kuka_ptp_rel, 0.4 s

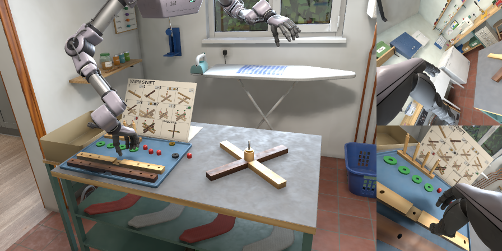R joints -33 43 88 80 -74 -126, 100 -441 87, 0 0 -100, -33 95 0, 44, tips 15 18 124, 23 76 126, 5 77 125, -13 77 122, -34 77 110. L joints -32 61 139 13 -36 28, 419 317 436, 42 2 -91, -80 47 -36, 96, tips 15 12 123, 26 -105 124, 5 -106 125, -16 -106 122, -40 -102 103. Torso joints 730. Base. Camera 1114 -1049 691, -65 64 -41, 72 69 -7

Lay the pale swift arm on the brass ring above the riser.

R: PTP_REL {A1 -0.55, A2 0.24, A3 -0.44, A4 0.22, A5 0.08, A6 -1.43}
R: GRIP(44.3)
L: PTP_REL {A1 0.02, A2 -0.08, A3 0.03, A4 0.05, A5 -0.05, A6 -0.10}
